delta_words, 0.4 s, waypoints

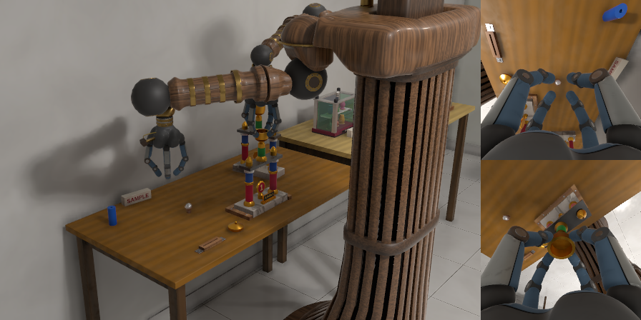R 75 681 2089, 0 100 0, 82 0 -58, 51, tips 0 -35 178, 36 0 179, 0 36 179, -34 0 179. L -271 795 1963, 0 100 0, -99 0 -15, 40, tips 0 30 179, 29 0 178, 0 -30 178, -30 0 179. Base. Camera 1713, 0 36 93, 100 1 0

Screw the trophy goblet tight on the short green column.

R right 1 down 2 cw 28 close 15t500509496i484501494m498484494r517500493 L right 0 open 1t500500500i500500500m500500500r500500500 B500500500
